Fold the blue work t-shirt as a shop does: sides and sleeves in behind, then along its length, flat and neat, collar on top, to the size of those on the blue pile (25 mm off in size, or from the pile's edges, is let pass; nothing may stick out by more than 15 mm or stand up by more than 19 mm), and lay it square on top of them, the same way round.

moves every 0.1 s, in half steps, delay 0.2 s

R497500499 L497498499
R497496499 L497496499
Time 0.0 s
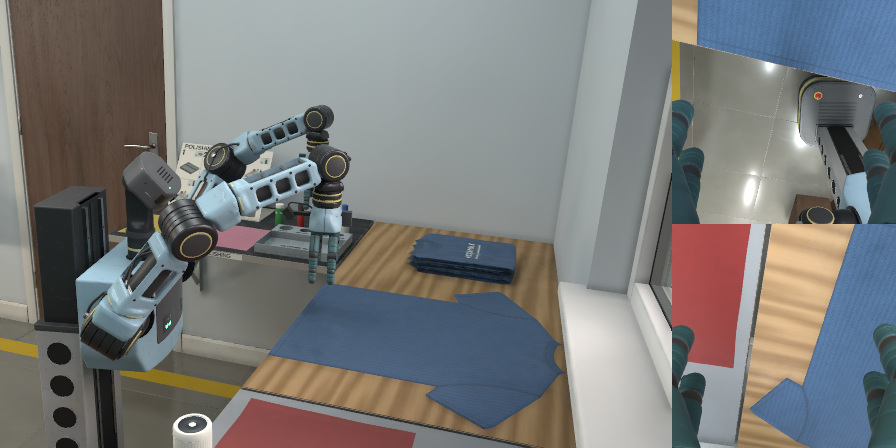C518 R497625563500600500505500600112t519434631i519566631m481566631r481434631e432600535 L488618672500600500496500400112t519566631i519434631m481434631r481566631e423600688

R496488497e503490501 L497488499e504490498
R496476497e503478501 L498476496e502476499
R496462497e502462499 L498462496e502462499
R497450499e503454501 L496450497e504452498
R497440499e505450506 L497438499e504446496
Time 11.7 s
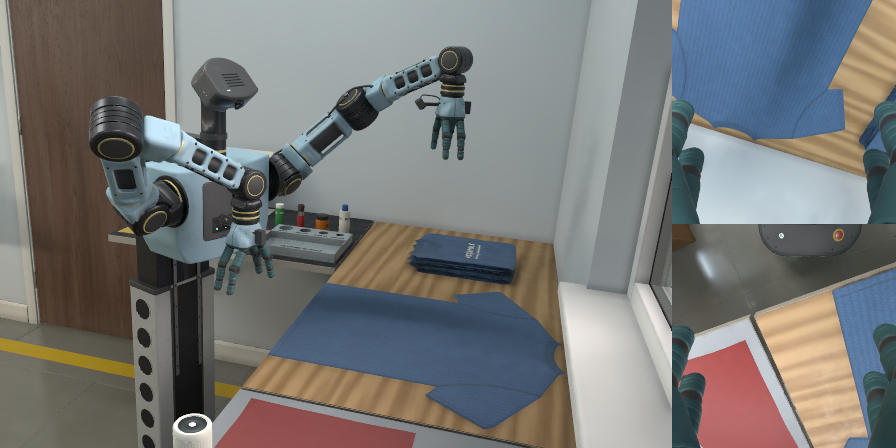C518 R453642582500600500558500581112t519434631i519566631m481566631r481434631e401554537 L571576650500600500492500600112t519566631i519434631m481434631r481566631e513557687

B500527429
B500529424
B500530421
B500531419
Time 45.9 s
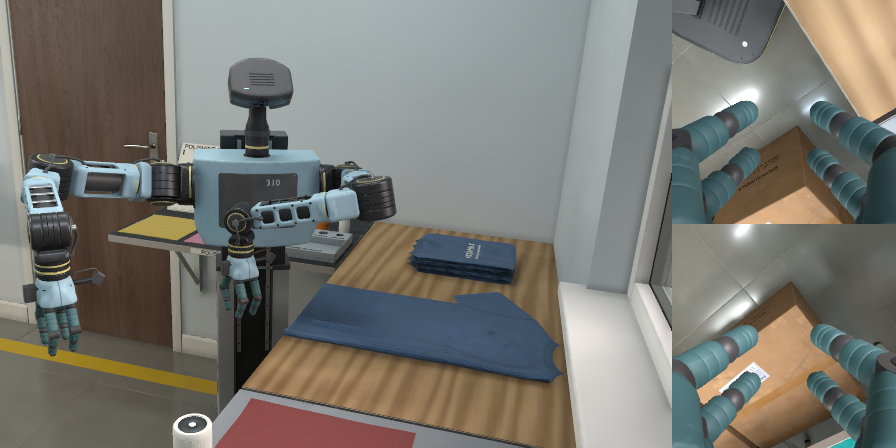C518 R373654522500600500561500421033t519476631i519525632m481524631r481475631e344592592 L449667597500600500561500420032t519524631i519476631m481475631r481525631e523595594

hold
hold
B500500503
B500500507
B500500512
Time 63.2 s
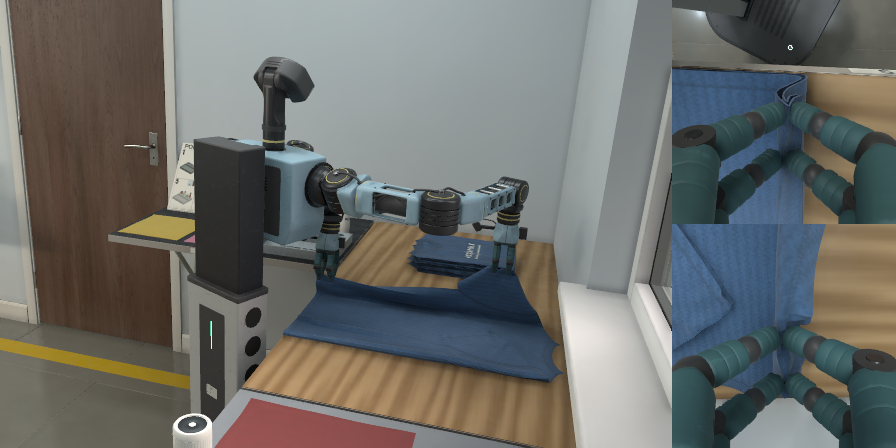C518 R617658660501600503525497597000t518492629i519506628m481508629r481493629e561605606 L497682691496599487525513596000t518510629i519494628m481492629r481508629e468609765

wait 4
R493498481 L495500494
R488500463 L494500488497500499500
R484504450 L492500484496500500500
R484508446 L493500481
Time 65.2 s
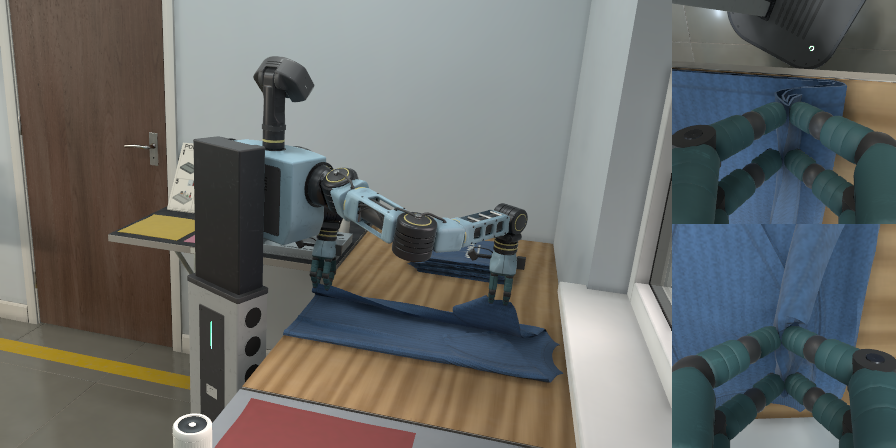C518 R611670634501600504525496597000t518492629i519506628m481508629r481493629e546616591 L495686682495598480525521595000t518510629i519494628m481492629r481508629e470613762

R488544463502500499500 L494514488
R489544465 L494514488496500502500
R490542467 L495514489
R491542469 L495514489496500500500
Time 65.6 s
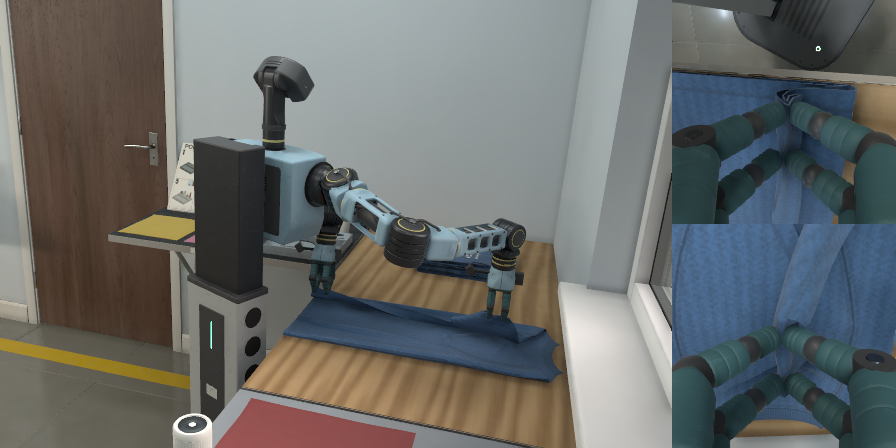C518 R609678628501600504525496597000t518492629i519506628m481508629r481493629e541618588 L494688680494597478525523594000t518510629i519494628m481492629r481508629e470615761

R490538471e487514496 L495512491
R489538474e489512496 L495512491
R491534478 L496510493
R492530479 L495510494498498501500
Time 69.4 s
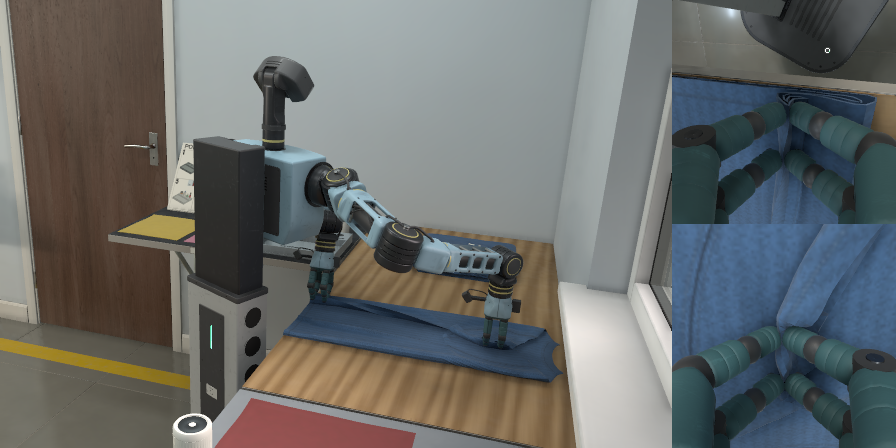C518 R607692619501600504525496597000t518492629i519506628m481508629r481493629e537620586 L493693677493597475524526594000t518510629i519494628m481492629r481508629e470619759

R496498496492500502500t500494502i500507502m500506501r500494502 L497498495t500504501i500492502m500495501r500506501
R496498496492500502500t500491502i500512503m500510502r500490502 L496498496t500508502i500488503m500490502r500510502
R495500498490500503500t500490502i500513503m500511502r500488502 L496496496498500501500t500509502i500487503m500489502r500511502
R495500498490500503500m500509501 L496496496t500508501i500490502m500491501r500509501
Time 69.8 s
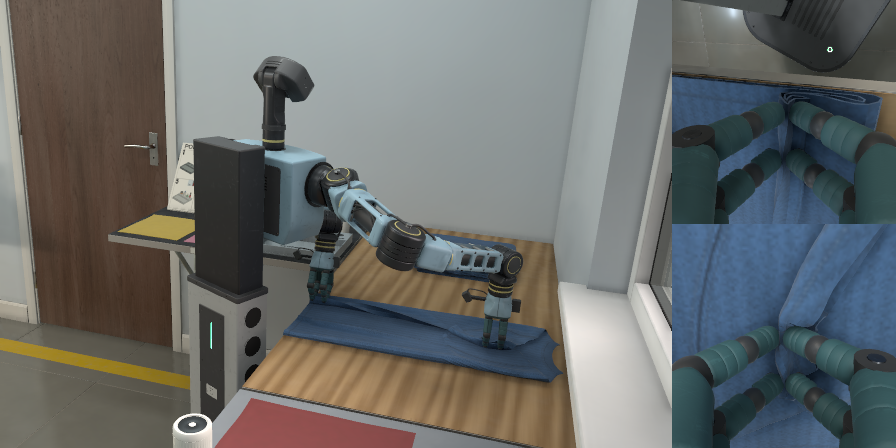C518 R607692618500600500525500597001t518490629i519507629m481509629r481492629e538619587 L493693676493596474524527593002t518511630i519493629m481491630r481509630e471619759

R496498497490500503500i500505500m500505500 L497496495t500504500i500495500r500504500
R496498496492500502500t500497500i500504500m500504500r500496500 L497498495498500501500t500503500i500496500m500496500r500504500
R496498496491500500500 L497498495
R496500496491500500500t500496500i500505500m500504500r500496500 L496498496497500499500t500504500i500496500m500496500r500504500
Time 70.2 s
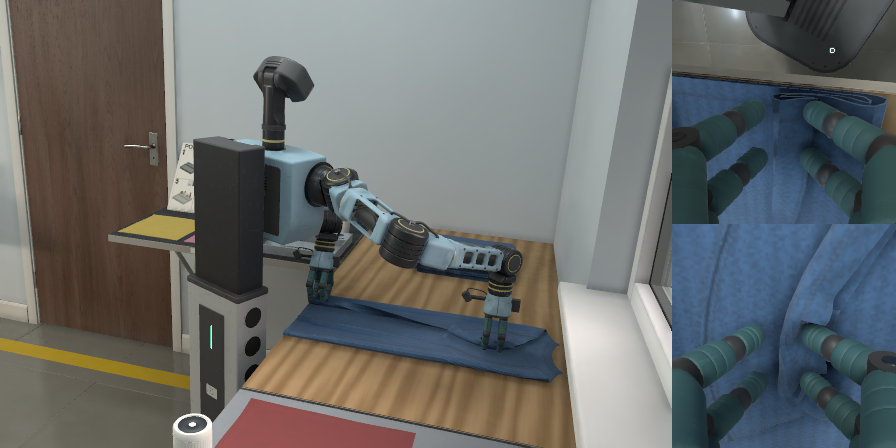C518 R606692617498600494525506597023t518480631i519519631m481520631r481480631e540618588 L493692675493596473524528593024t518520631i519480631m481480631r481520631e471619759

R496498497490500503500 L496498496
R496498496490500503500 L496498496497500499500
R495498491i500501500 L496498493496500502500
R493500486m500501500 L495496491495500503500r500501500
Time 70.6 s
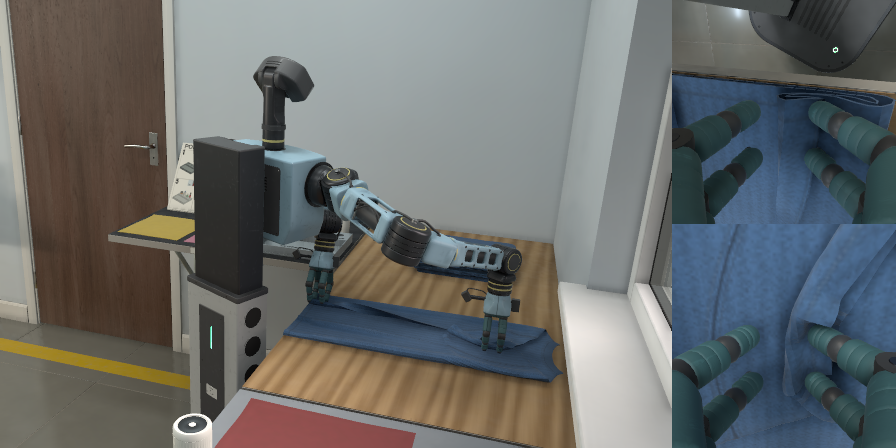C518 R606692616497599489525512596031t518476631i519524631m481523631r481477631e542617588 L492692674493596472524529593031t518524631i519477631m481477631r481523631e471620759

R493498481 L496496488494500501500
R492498479e488510495 L494498488494500501500
R492498479 L494498488492500502500
R493498481 L494498488492500502500
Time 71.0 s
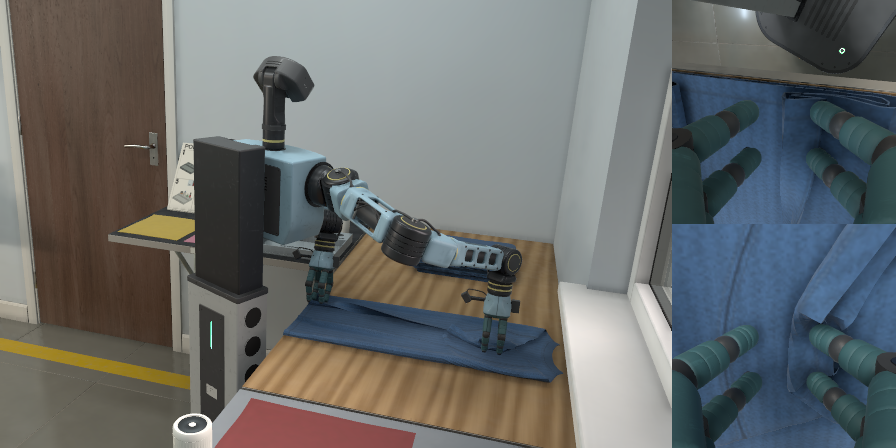C518 R605692614496599487525514596032t518476631i519524631m481524631r481476631e541617588 L492691672492595469524532592032t518524631i519476631m481476631r481524631e470620759

R493500481 L496498488492500502500
R492498479 L495498489492500502500
R492498479 L495498489492500502500
R492498479 L494498488492500502500
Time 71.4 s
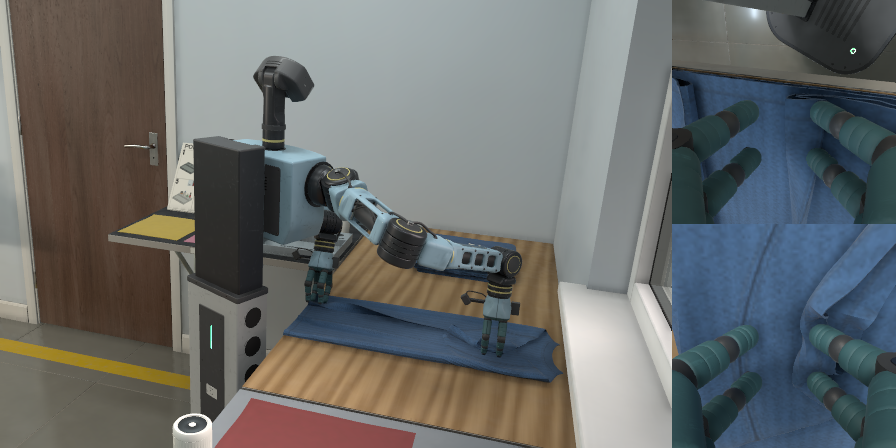C518 R604692611496599487525514596032t518476631i519524631m481524631r481476631e539618587 L492691670491593465524536590032t518524631i519476631m481476631r481524631e470622759

R492500479 L494498488492500502500
R492500479 L494498488494500501500
R493498481 L495498489494500501500
R493498481 L496498488494500501500
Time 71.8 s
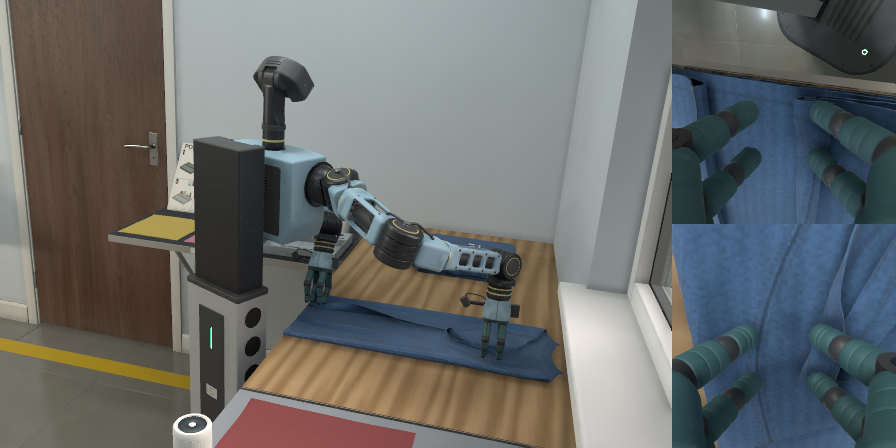C518 R603692607496599487525514596032t518476631i519524631m481524631r481476631e537618586 L491691668489591461523541588032t518524631i519476631m481476631r481524631e469623759

R493498481 L496496488492500502500
R494498479 L495492489492500502500
R494498479 L495490489490500503500
R492498479 L495490489490500503500
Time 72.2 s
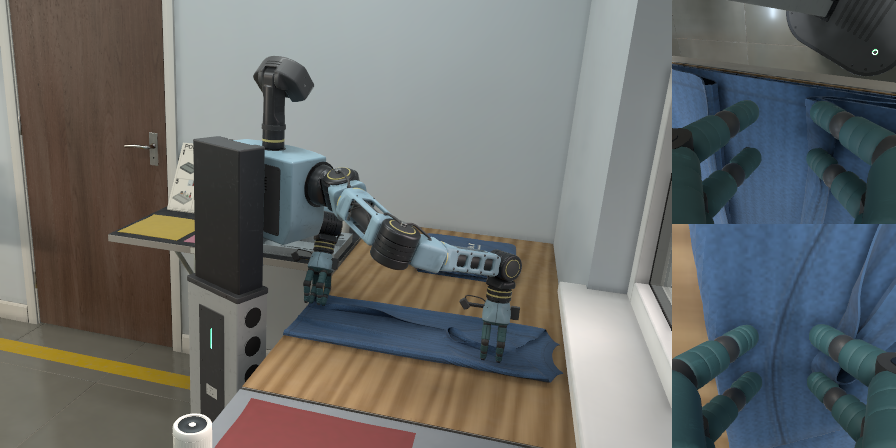C518 R602692604496599487525514596032t518476631i519524631m481524631r481476631e535618585 L491690666489590457523544587032t518524631i519476631m481476631r481524631e469625759

R493498481 L495490491489500501500
R493498481 L495490491491500500500
R493498481e489508496 L495490489492500502500
R493498481 L495490491492500502500
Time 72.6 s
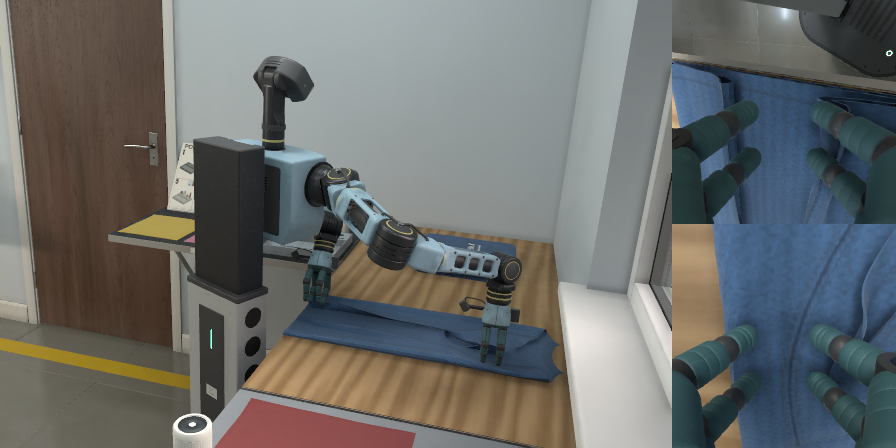C518 R602692601496599487525514596032t518476631i519524631m481524631r481476631e534618584 L490689665487587452522549584032t518524631i519476631m481476631r481524631e468626760

L495492494
R495500491 L496496497
hold
hold
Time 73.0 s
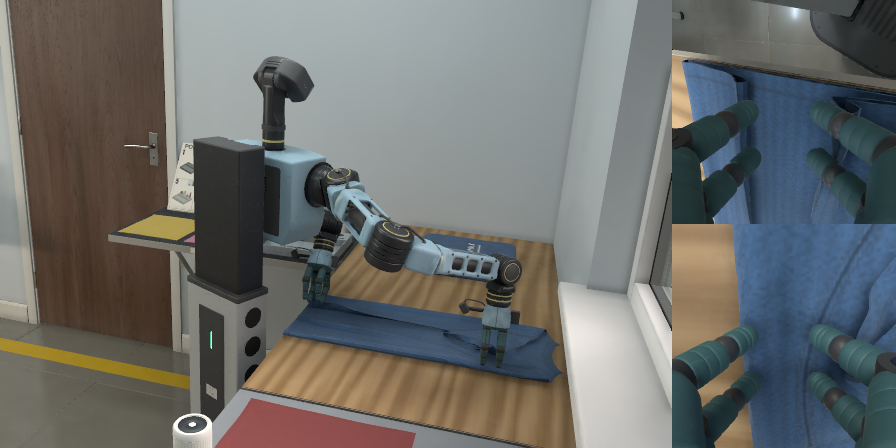C518 R601692598496599487525514596032t518476631i519524631m481524631r481476631e532619583 L490687663487585449522553582032t518524631i519476631m481476631r481524631e467627761

hold
hold
hold
hold
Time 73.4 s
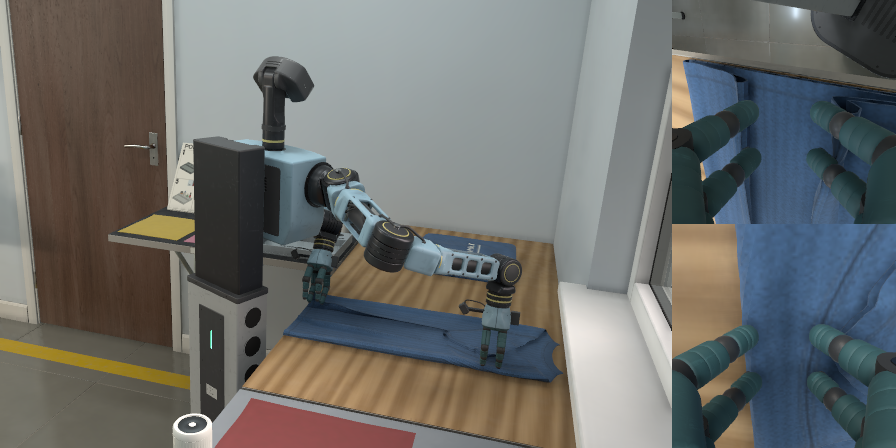C518 R601693598496599487525514596032t518476631i519524631m481524631r481476631e532619583 L490687663487585449521553582032t518524631i519476631m481476631r481524631e467628761

R498486501 L497498504
R497474499 L500496509502500499500
R497464499 L500492518506500499500
R496462500 L501490524510500497500
R498460501 L501492529512500496500e504474507
R496464502 L503496528512500496500e505472506
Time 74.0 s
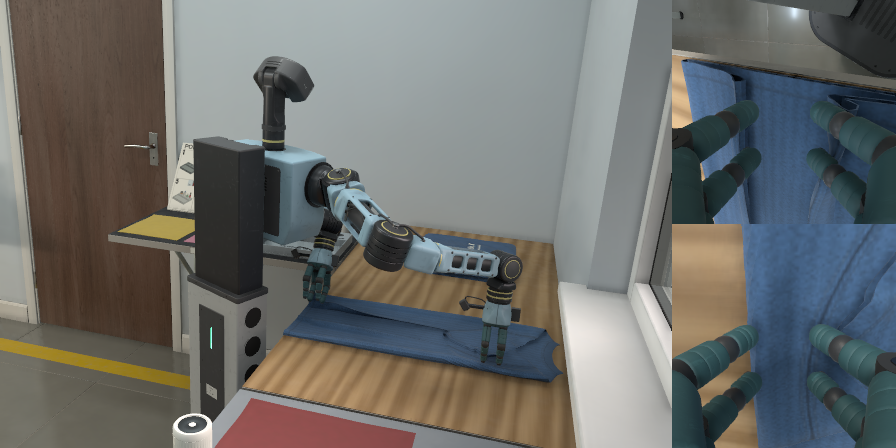C518 R601689598496599486525514596032t518476631i519524631m481524631r481476631e531618583 L490687664487585450522552583032t518524631i519476631m481476631r481524631e466627761

R496472504500498500500 L502502526512500496500e504478504
R493484508500494500500 L501506524514500497500
R489488519503488501500 L500512518514500497500
R484488530503482501500 L498516514514500497500
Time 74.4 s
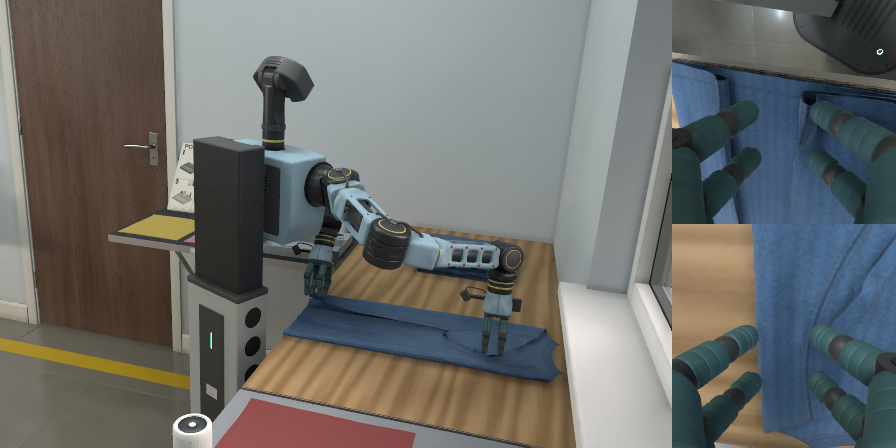C518 R601684598497599487525514596032t518476631i519524631m481524631r481476631e530617582 L491686669489589455522546586032t518524631i519476631m481476631r481524631e467623763

R478486545503476501500e492504497 L498522510512500496500
R473484554503470501500e492504497 L497524508512500496500
R470482560505466502500e496506500 L497522504510500497500
R470480565505464502500 L497516499
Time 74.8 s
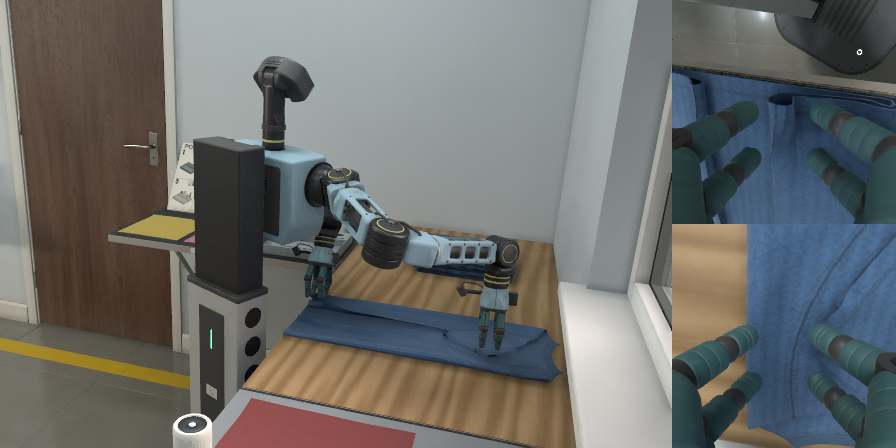C518 R599682602497599487516513598032t518476631i519524631m481524631r481476631e529617582 L491689672490592462523539589032t518524631i519476631m481476631r481524631e468621762

R468480565505464502500 L496508496502500499500
R468480565505464502500 L495502491496500500500
R468480565505464502500 L495500489494500501500
R468480565505464502500e505500502 L494498488492500502500
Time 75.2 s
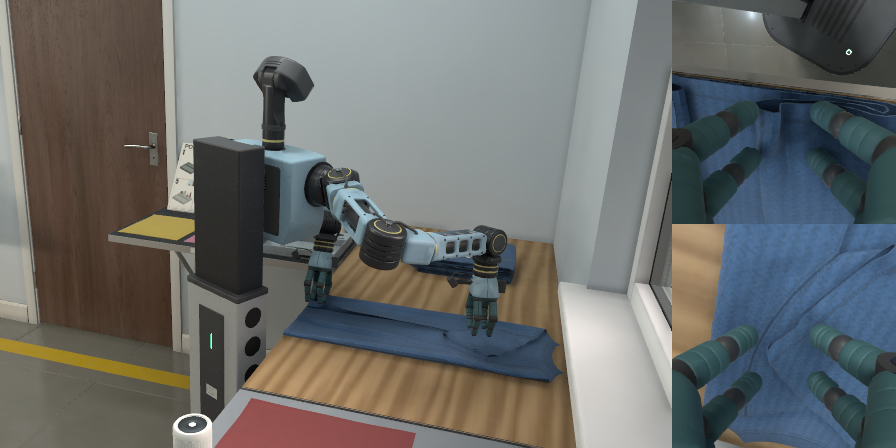C518 R594679613499599489496511599032t518476631i519524631m481524631r481476631e528617582 L491692672491594466524535591032t518524631i519476631m481476631r481524631e469621760

R468480565505462502500e509504504 L494498488492500502500
R468480565506462504500 L495498487492500502500
R468480565506462504500 L495500487492500502500
R468480565505464502500 L495500487490500503500
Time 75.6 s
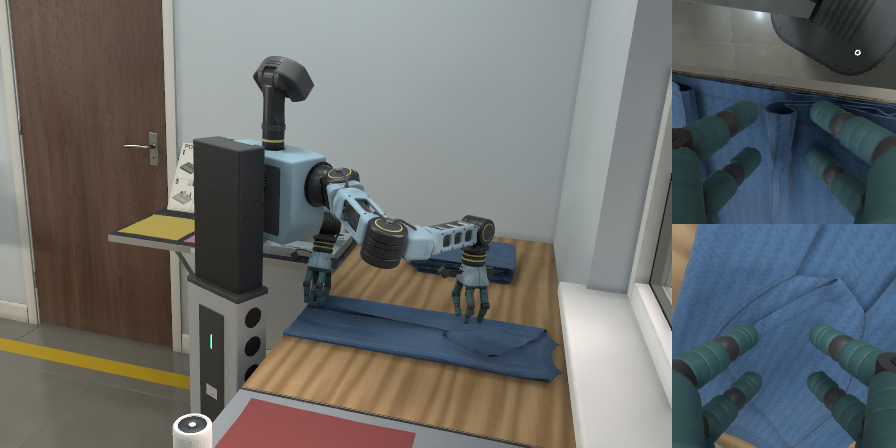C518 R590676623501600491477508597032t518476631i519524631m481524631r481476631e529617582 L491692671490592463523538589032t518524631i519476631m481476631r481524631e469623760

R468480565505464502500 L494500488490498503500
R468480565505464502500 L494498488491498500500
R468480565505464502500e527498513 L494498488491500500500
R468482565505464502500e527500513 L494498488492500502500
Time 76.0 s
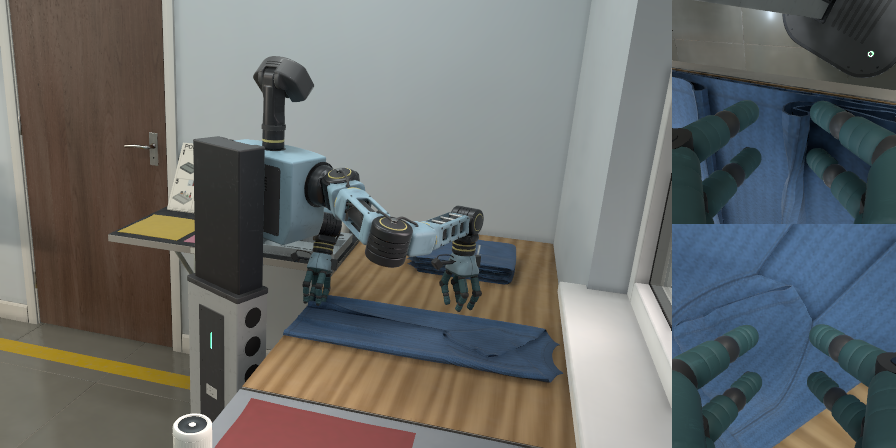C518 R585673636501600495454505589032t518476631i519524631m481524631r481476631e532616583 L490692668489590458522544587032t518524631i519476631m481476631r481524631e468625760

R470482565505464502500e530500516 L495500487492500502500
R471482562505464502500 L495500487492500502500
R473482554504468503500 L494500488492500502500
R476484546504474503500 L494498488492500502500
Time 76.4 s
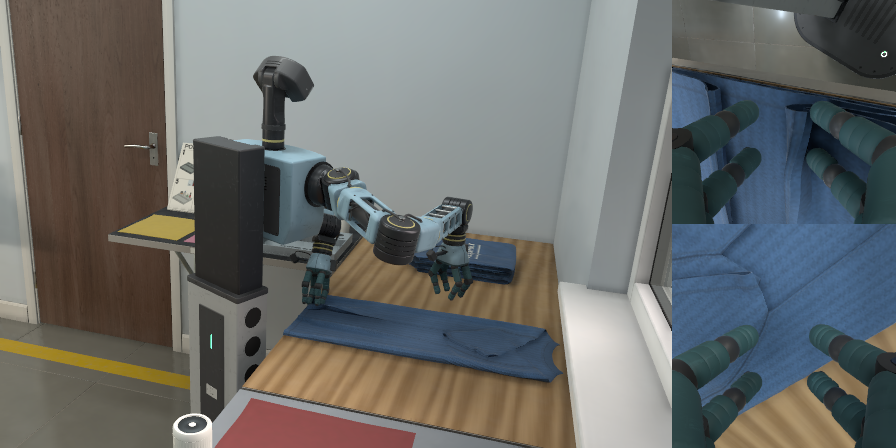C518 R580670647501600498436502577032t518476631i519524631m481524631r481476631e537615585 L489691666488588454522548585032t518524631i519476631m481476631r481524631e467626760

R483488533503482501500 L494498488492500502500
R487492522503488501500 L494500488492500502500
R493496513 L495500491494500501500
hold
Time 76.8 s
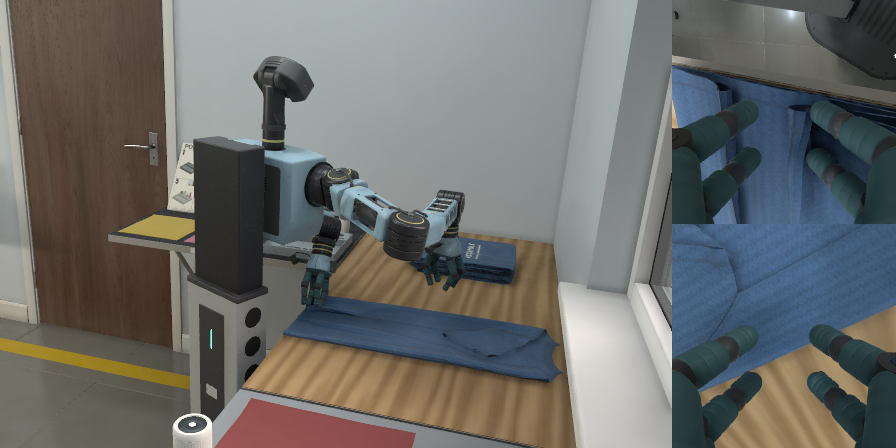C518 R576667655500600499425500566032t518476631i519524631m481524631r481476631e542614588 L489691664487585450521552583032t518524631i519476631m481476631r481524631e466628760

hold
R497498499
Lt500500499
hold
hold
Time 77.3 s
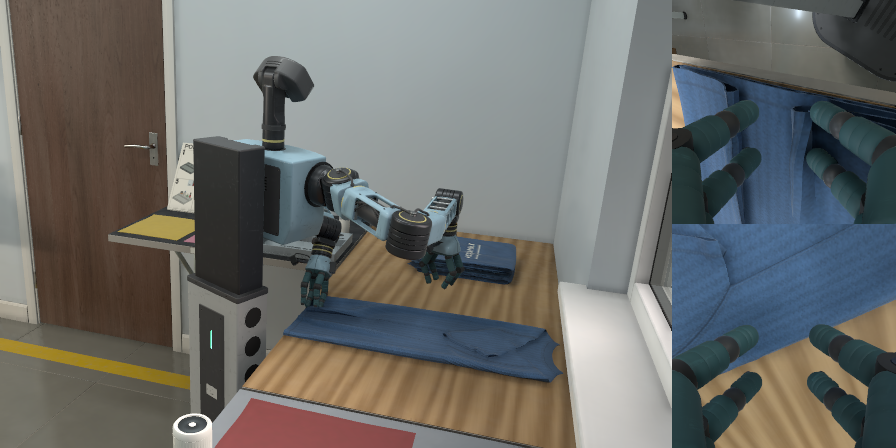C518 R576667657500600500423500564032t518476631i519524631m481524631r481476631e543614588 L489691663486584447521554581032t518524631i519476631m481476631r481524631e466629760

L499500503
L499500507502500499500
L500500509t500500501
L501500511
L501500511502500499500
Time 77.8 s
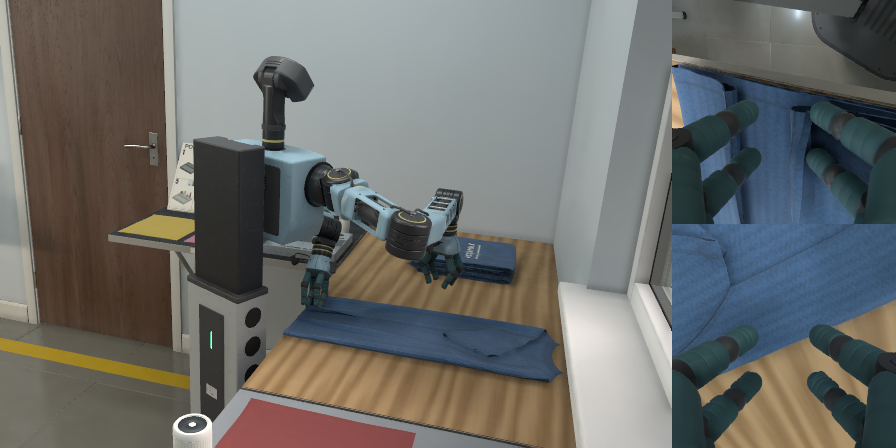C518 R576667657500600500423500564032t518476631i519524631m481524631r481476631e542614588 L489691663487584448521554581032t518524630i519476631m481476631r481524631e466629761

L499500512
L499500512504500498500
L499500512
L501500511504500500500
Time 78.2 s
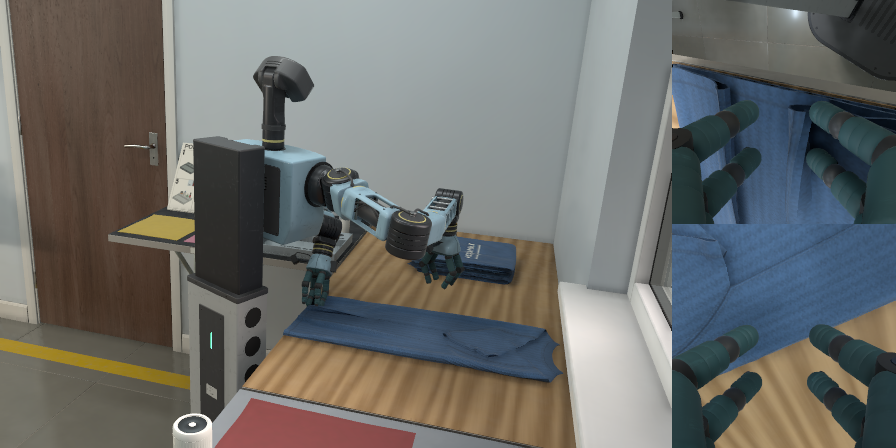C518 R576667657500600500423500564032t518476631i519524631m481524631r481476631e542614588 L489691665487585448521553582032t518524631i519476631m481476631r481524631e465629762

L501500511
L501500511
L501500511502500499500
L499500512504500498500t500501500
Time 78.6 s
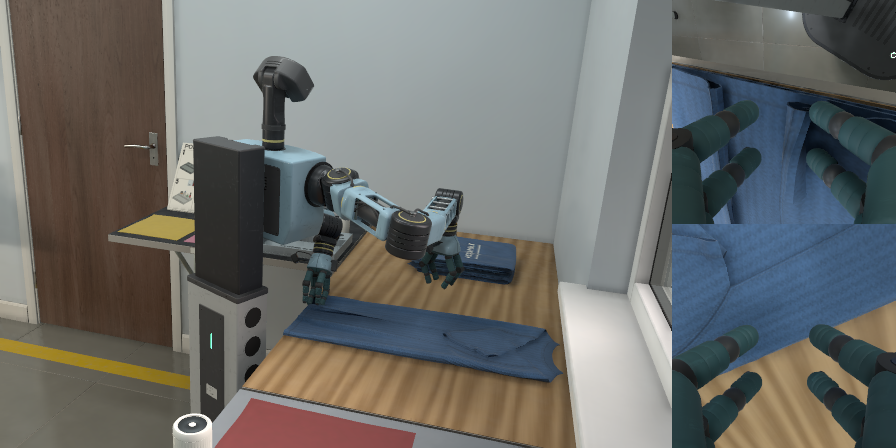C518 R576667657500600500423500564032t518476631i519524631m481524631r481476631e542614588 L490692667487586450521552583032t518524631i519476631m481476631r481524631e465628762

L498500510
L499500507
hold
L498500501
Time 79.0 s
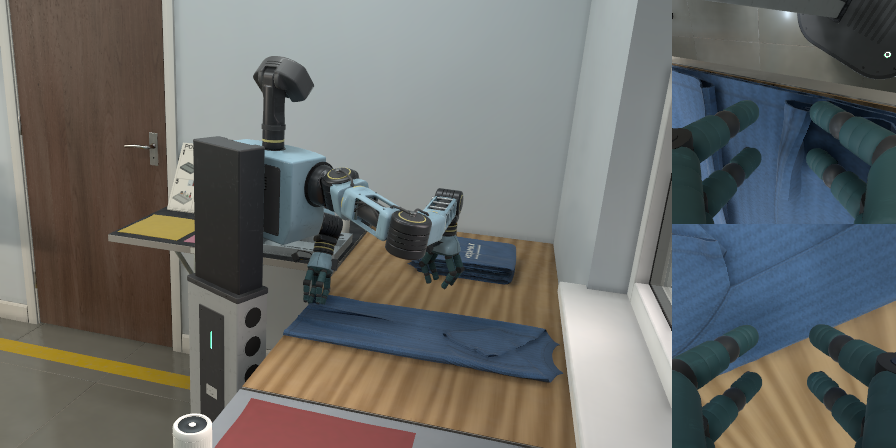C518 R576667657500600500423500564032t518476631i519524631m481524631r481476631e542614588 L490692669487586451521550584032t518524631i519476631m481476631r481524631e465627763

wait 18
Lt501500500
hold
hold
hold
hold
Lt499500500
hold
hold
hold
hold
Lt500501500
hold
hold
hold
hold
hold
hold
hold
hold
hold
Lt500499500
R498498505500496500500 L500500504502500499500
R497500513500494500500 L500496509504500498500
R497500526500488500500 L500482509506500499500
R496502540500482500500 L500466509508500498500t500501500
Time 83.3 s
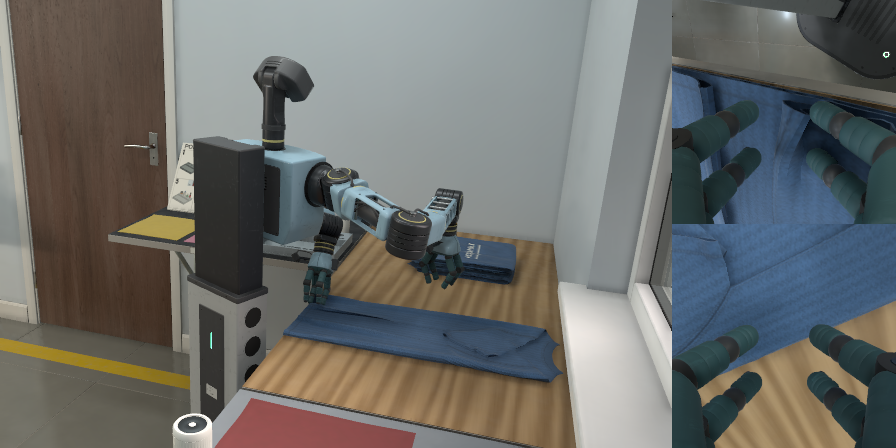C518 R576667657500600500423500563032t518476631i519524631m481524631r481476631e543613588 L490692669487587452521550584032t518524631i519476631m481476631r481524631e465627763

R495502556500474500500 L499454507508500498500
R493502566500468500500 L499452507508500498500i500499500m500499500
R490502572502464499500 L499464512508498498500
R486502574502462499500 L501476520506496499500t500502500i500498500m500498500r500502500
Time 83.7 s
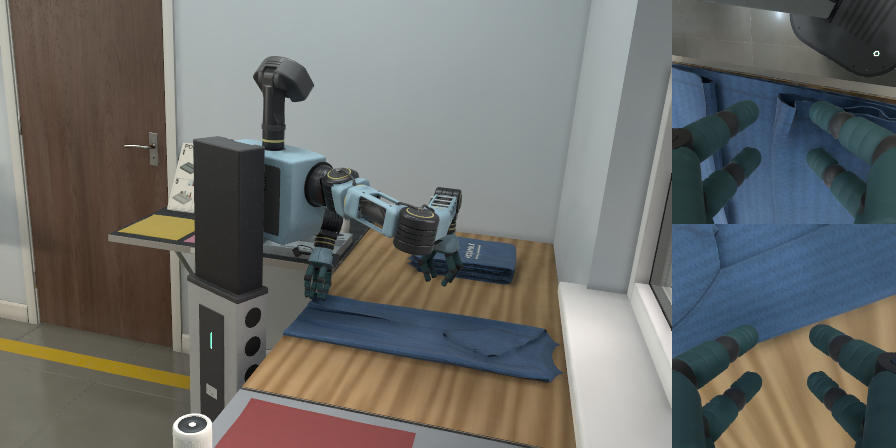C518 R576667663499600500417500556032t518476631i519524631m481524631r481476631e548611592 L491687671488589455522546586032t518524631i519476631m481476631r481524631e466624764

R482502574502460499500 L503486537505490502500e489478519
R479504573502460499500 L506488555505484502500t500504500i500496500m500497500r500504500
R476504573502460499500 L507486575508476503500i500497500m500497500
R471504571502460499500 L506482591513470503500t500504500i500495500m500495500r500505500
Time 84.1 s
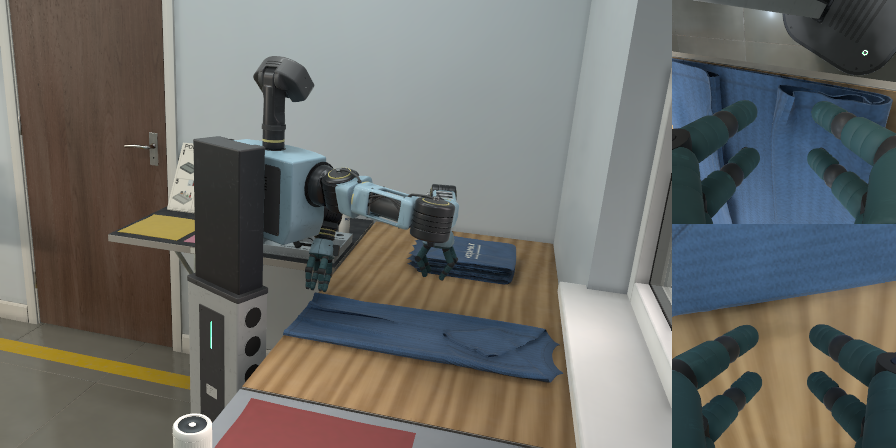C518 R574668675500600500407500537032t518476631i519524631m481524631r481476631e558607601 L491683674490590458520543588035t518526631i519475631m481474631r481525631e465620766

R467504568500460500500 L504480601515466504500
R464504565500462500500 L500480603516466505500t500504500i500495500m500495500r500505500
R461504565500462500500e530476568 L497482600514466506500
R459504561502460499500e525476568 L495482597514466506500t500505500i500495500m500495500r500505500
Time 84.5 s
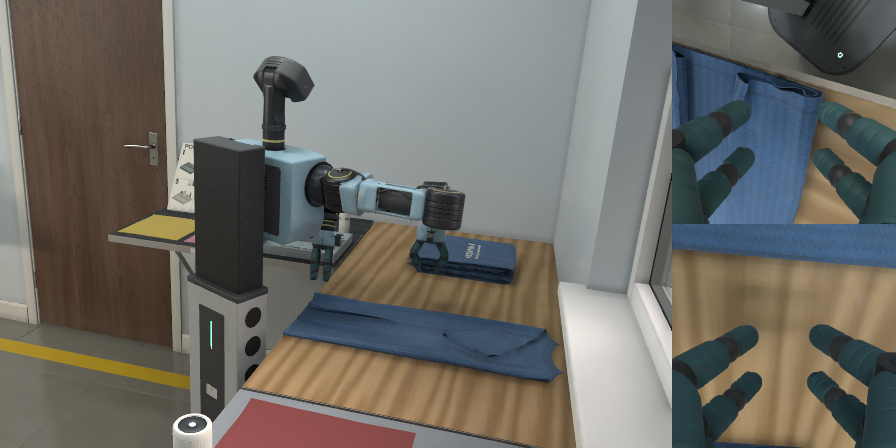C518 R570669687500600500401500514032t518476631i519524631m481524631r481476631e565603612 L493680688495593463505538592043t518530631i519470631m481470631r481530631e458615774

R456504560503460501500 L491484594516464505500
R450504557503460501500 L487484590516464505500t500505500i500495500m500495500r500505500
R446504557501462502500 L481486586516464505500
R442504554500462500500 L477486583516464505500t500504500i500495500m500495500r500505500
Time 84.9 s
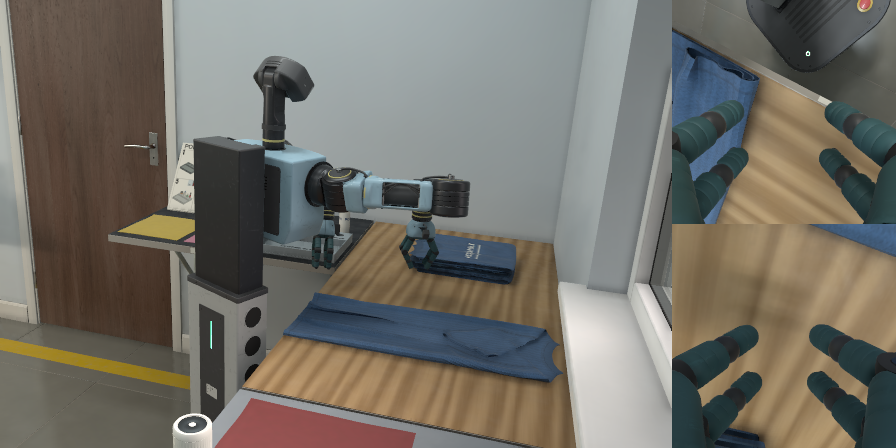C518 R564670698500600500400500491032t518476631i519524631m481524631r481476631e570600624 L493677705499595470485530594052t518535631i519466631m481466631r481534631e448609781

R439506553500462500500 L475486580516464505500t500503500e444466522
R439506551502460499500 L471488575516464505500t500505500i500495500m500495500r500505500
R435506549502460499500e502488575 L466488571516466505500
R431504546503460501500 L465490567516466505500t500505500i500495500m500495500r500505500
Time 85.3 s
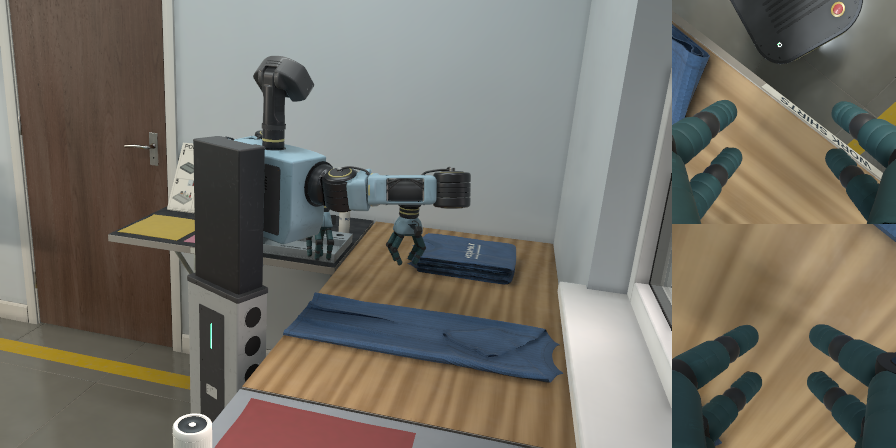C518 R557671707500600499404500472032t518476631i519524631m481524631r481476631e573598636 L491675718501597477467522592060t518538631i519462631m481462631r481538631e438604786

R426506544501462502500 L460490563514466506500t500503500
R423506543501462502500 L456492560514464506500t500504500i500495500m500495500r500505500
R420506541500462500500 L452492556514464506500
R420506536500462500500 L452494551515466504500t500503500i500496500m500496500r500504500
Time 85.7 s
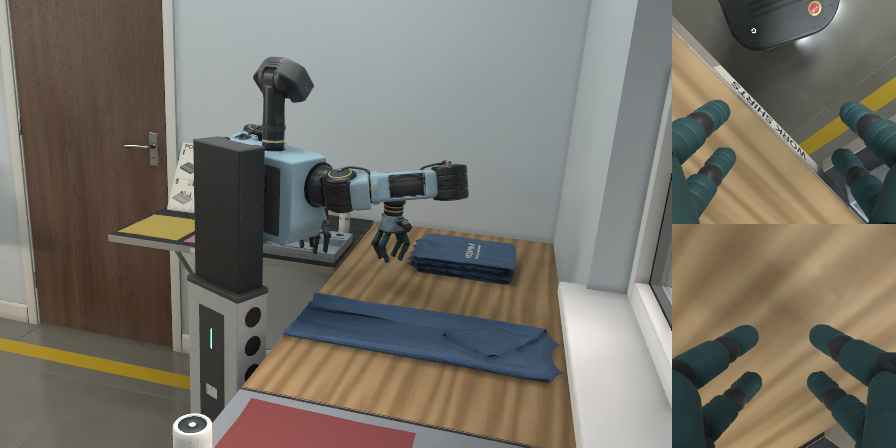C518 R544672716500600500415500448032t518476631i519524631m481524631r481476631e573596648 L485673732502599488446512583071t518544631i519457631m481457631r481543631e428600789

R426506531500466500500 L455494543513470504500t500502500
R438504524501472502500 L461496533511476504500t500502500
R454504516501480502500 L471498522508482503500e473488500
R469502509501488502500 L479498513505488502500e483492497
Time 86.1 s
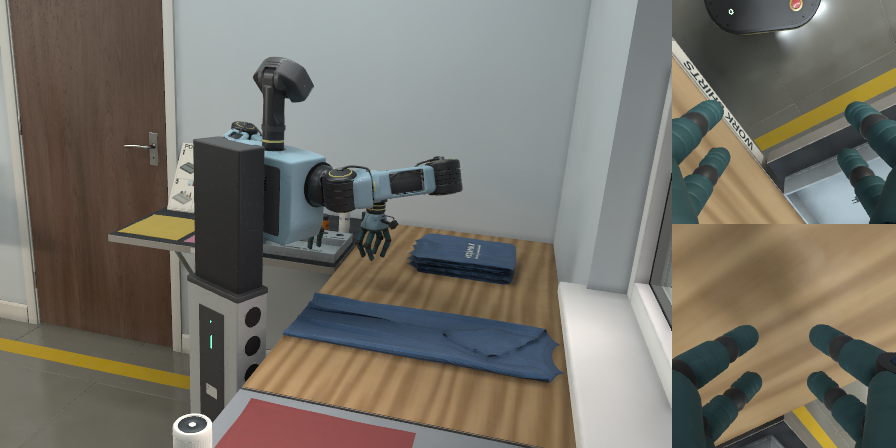C518 R533673722500600500427500432032t518476631i519524631m481524631r481476631e571596662 L478672741502600495431505573078t518547631i519453631m481453631r481547631e418599790

hold
hold
R497498499502498499500
L499500498501500502500
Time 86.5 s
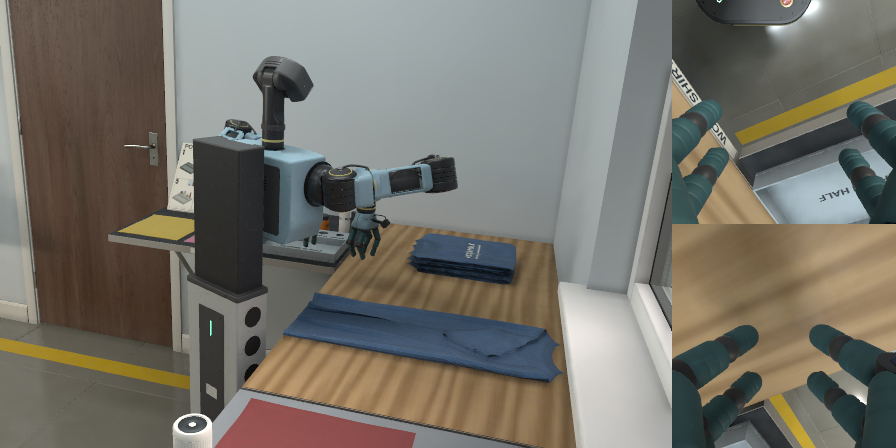C518 R525674725500600500435500424032t518476631i519524631m481524631r481476631e569597667 L473672745501600499424501565080t518548631i519452631m481452631r481548631e414597790

hold
R499500498500500500500
hold
hold
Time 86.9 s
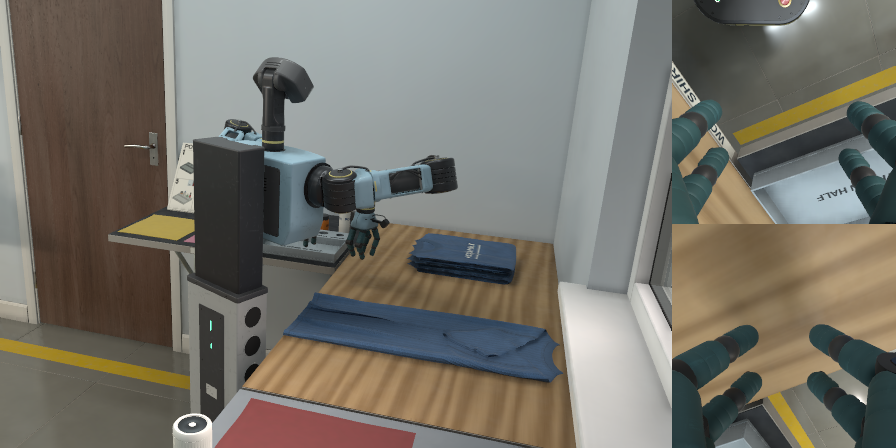C518 R525674726500600500436500424032t518476631i519524631m481524631r481476631e569597667 L473672745500600500424500565080t518548631i519452631m481452631r481548631e414597790

hold
R501500497
hold
L501498497
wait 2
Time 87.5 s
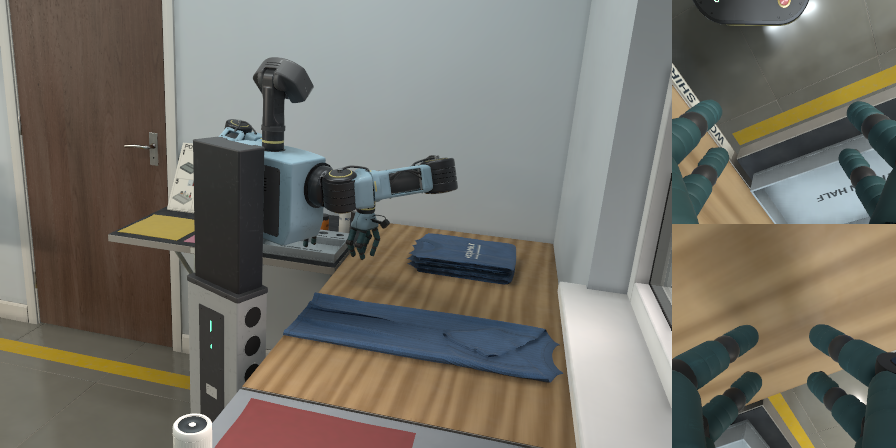C518 R525674725500600500435500424032t518476631i519524631m481524631r481476631e569597667 L473672745500600500424500565080t518548631i519452631m481452631r481548631e414597790

L499500498
hold
B499500498
B498501492
B495503483
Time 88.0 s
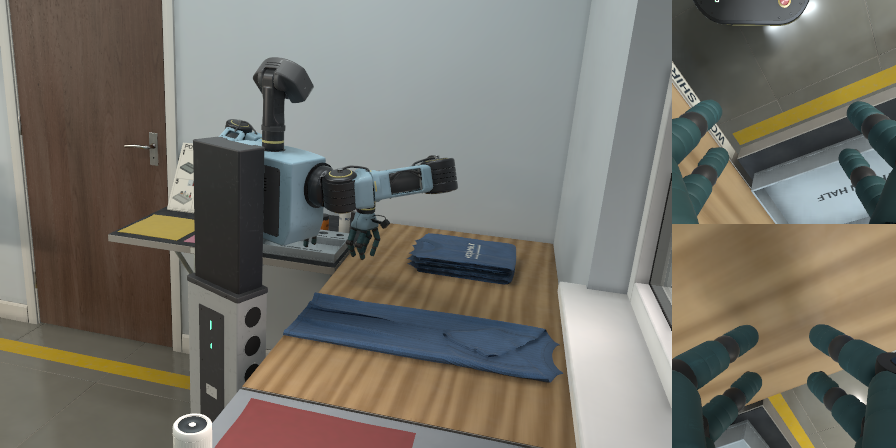C518 R525674725500600500435500424032t518476631i519524631m481524631r481476631e569597667 L473672745500600500424500565080t518548631i519452631m481452631r481548631e415597790

B492505474
B489507465
B486509457
B484510449
